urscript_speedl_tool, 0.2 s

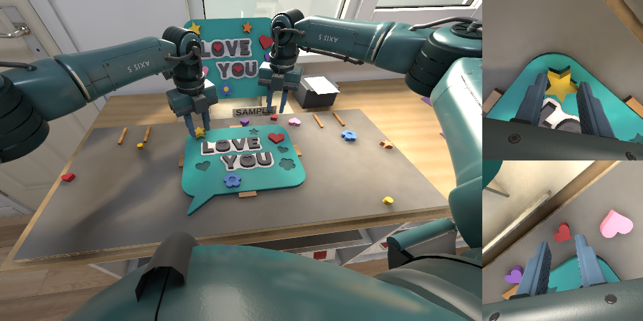R 106 329 518, 0 100 0, 95 0 -31, 28. L -117 340 427, 0 100 1, 82 0 58, 34. Base. Head -16 48. Camera 390, 0 74 67, 100 0 0

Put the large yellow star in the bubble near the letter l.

speedl(in_tool([0.001, 0.001, 0.035, 0.00, 0.00, 0.00]), a=5) # right
rq_move(189) # right
speedl(in_tool([0.001, 0.002, 0.011, 0.00, 0.00, 0.00]), a=5) # left
rq_move(190) # left
set_base([0.000, 0.000, 0.00])
set_head([0.00, 0.00])
